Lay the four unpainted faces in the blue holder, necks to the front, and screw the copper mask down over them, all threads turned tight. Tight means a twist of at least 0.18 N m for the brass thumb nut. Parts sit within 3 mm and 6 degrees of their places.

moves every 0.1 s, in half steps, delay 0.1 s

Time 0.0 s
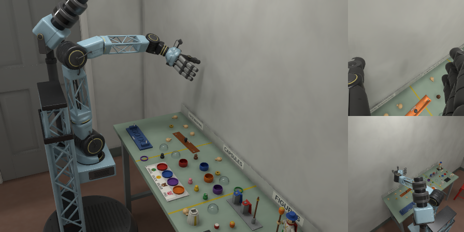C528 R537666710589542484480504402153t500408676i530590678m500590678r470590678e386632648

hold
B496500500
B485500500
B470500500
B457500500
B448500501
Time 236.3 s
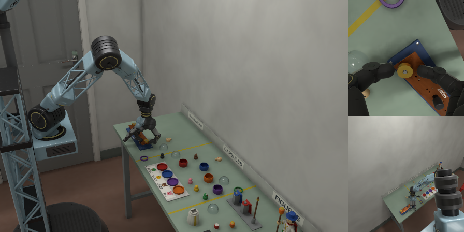C528 R470773681499600501403498525038t500468658i530621660m500529660r470622659e434618613

Ri500502498
Rr500501499
Ri500501499
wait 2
R500478500
R500458500499494498500
R499450498500472493500e465478474
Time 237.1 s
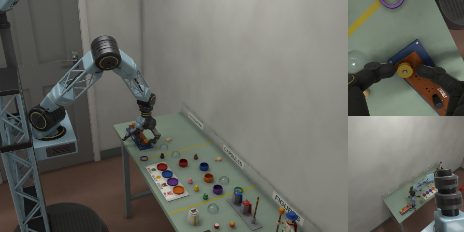C528 R470772681499600501403498525036t500469658i530625657m500529660r470625657e433617613

R498454501503448486500e461478467
R502466499504434476500
R503476501503432467500
R504486502501440467500
R506490501499448468500
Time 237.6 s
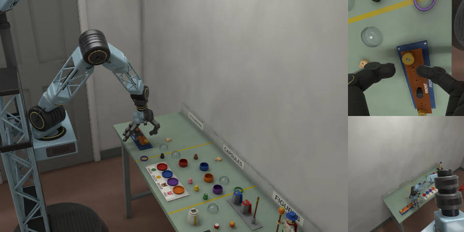C528 R471761681515599505403516480036t500469658i530625657m500529660r470625657e421609609

R508492502496448470500
R509492504489442471500
R510492505484436474500
R512492504479432480500
R511492503474430485500
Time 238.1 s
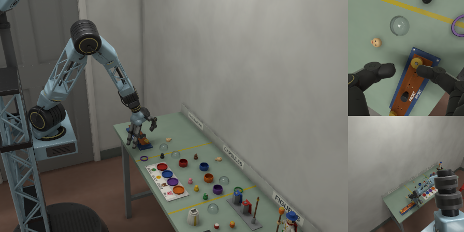C528 R473759682536592513435535432036t500469658i530625657m500529660r470625657e412601616

R508494502472430489500
R506496501472430489500
R503496501472430489500e496496505
R500496500470428490500
R500498500470428490500
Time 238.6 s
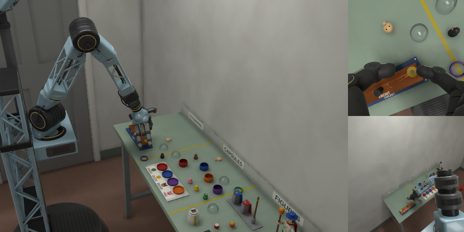C528 R475757683538592514497517401036t500469658i530625657m500529660r470625657e411600619

R500498500470428490500
R500500500472430489500
R500500500472430489500e500500500
R499502498470428490500
R499502498470428490500
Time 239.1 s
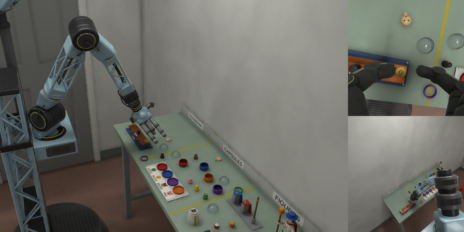C528 R475757683538592514560488421036t500469658i530625657m500529660r470625657e410599620

R494502499470428490500
R493504500472430489500
R492504498474436492500
R492506495475442497500e502500499
R492504495479452501500e511510479
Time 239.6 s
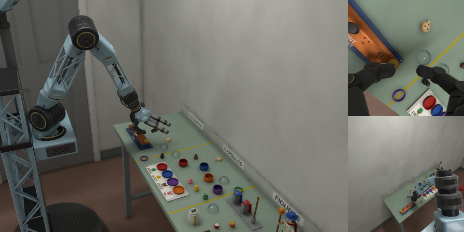C528 R474758683537592514592466480036t500469658i530625657m500529660r470625657e409598623

R493504497485464507500e522520459
R494504499487470510500e532530441
R494504499487472510500e538538432
R494504499487472510500
R497504499487466513500
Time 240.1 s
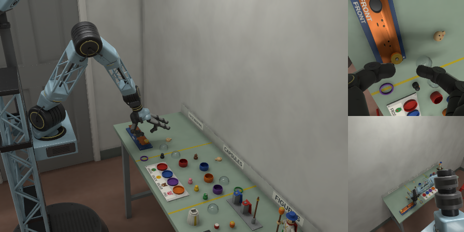C528 R472759682528595511594471518036t500469658i530625657m500529660r470625657e415604611

R496506500486460516500
R499508498485458518500
R499512498486452520500
R499518503485442521500
R500528500490444518500
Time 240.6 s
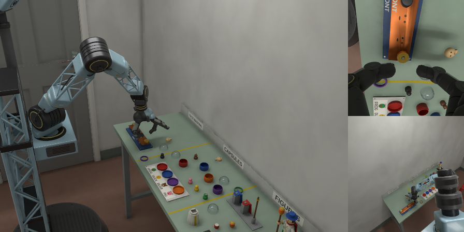C528 R471761681511599506583488555036t500469658i530625657m500529660r470625657e427617598

R501538502495456510500
R500542500498472504500
R500540500
R500530500499498498500
hold
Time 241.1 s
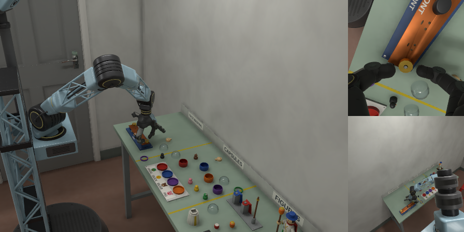C528 R471771681500600502560498580036t500469658i530625657m500529660r470625657e439631594

R498502501500500500500
hold
hold
R500500504t500503500m500496500
Rt500503499i500499501m500495498r500499501
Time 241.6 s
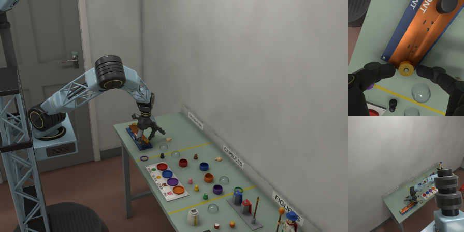C528 R471772681501600501560499580036t500469658i530625657m500529660r470625657e440632594

R500502504t500501500i500501500m500499500r500500499
Ri500500501m500498500r500499500
R500502500t500504498i500495504m500492497r500497503
R500502500t500500501i500499500m500499500r500501499
R500502500t500503501m500497501
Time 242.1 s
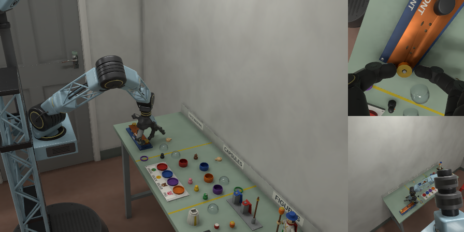C528 R471773682501600501560499580029t500471657i530623658m500524659r470624658e441632595

Rt500499501m500498502
hold
Rm500495500
Rt500502499m500498499
Rt500509496i500499502m500489494r500503497
Rt500515493i500496504m500480488r500499500
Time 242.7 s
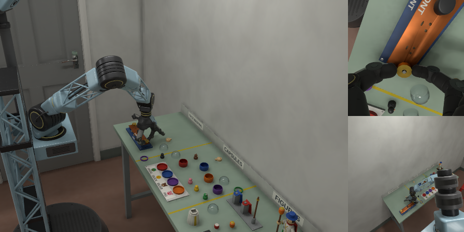C528 R471773682501600501560498580024t500472658i530624657m500519660r470619662e441633595

R500500500500502500500t500518491i500493506m500475484r500496503
R500498500500512500500t500516492i500493506m500476485r500495504
R500498500500524500500t500517492i500492506m500475485r500496503
R500498500500528500500i500492506r500497502
R500498500500528500500i500492506
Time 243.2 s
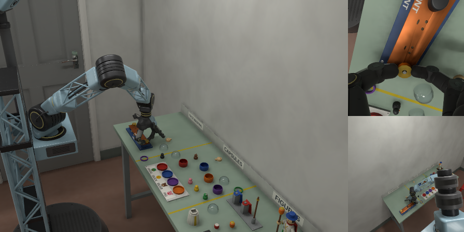C528 R471773682501600502569498572019t500475657i530616664m500518659r470610669e441632596

R500498500500518500500i500492505r500499501
Ri500492505
Ri500492505
Ri500492505
Ri500492504m500475486
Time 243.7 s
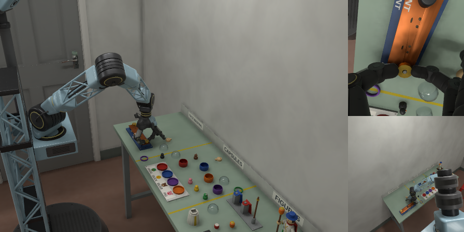C528 R471773682501600502576498565019t500476657i530604672m500518659r470608670e440630597

hold
R500498500499510498500
R500500500499520498500i500497501
R500500500500526500500
R500500500500530500500e493484519
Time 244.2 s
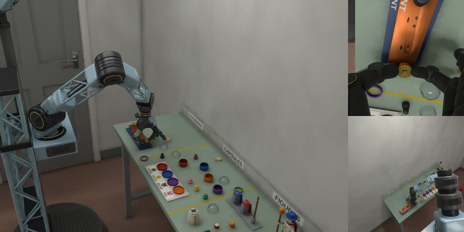C528 R471773682502600501581498559020t500475657i530596676m500518659r470608670e439629598

R500500500498526501500
hold
hold
Rt500513494m500480490
Rt500504498m500492497
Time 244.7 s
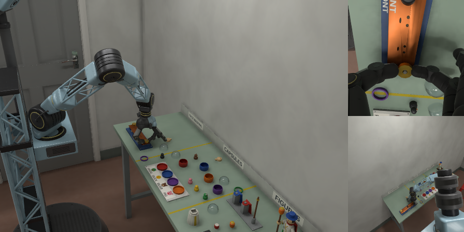C528 R471773682501600501588498548020t500475657i530595676m500518659r470608670e439627601

Rt500499500m500499500
Rm500500499
Rm500500499
Rt500500499m500500499
Rt500497500m500502500
Rt500493501i500510495m500508500r500505496
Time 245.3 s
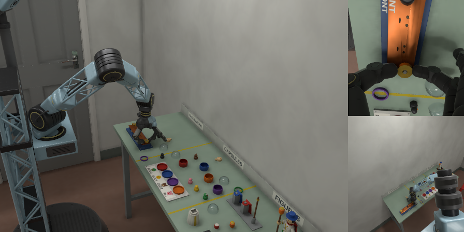C528 R471773682501600501588499547024t500473658i530595676m500521660r470608670e439627601

Rt500492501i500517491m500510500r500509494
Rt500495500i500517490m500508500r500509493
Rt500500499i500516489m500503500r500512491
Rt500502500i500514489r500509493
Ri500511491m500499500r500507494
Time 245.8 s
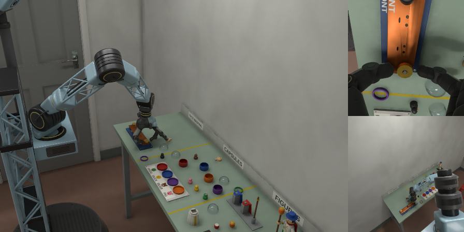C528 R471773682501600501588499547040t500467658i530613666m500530660r470617663e439627601

Ri500507494
Rt500501500i500504497
Rr500503497
Rr500504496
hold
hold
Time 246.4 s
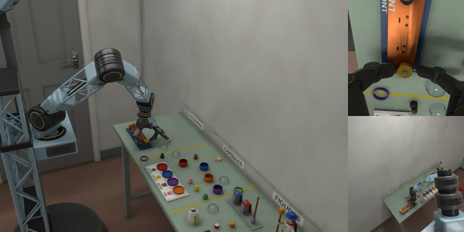C528 R471773682501600501588499547037t500469658i530625657m500529660r470622660e439627601

R500480500
R499458503502504499500
R492446514505524492500
R487448524508544483500
R486464527514544480500
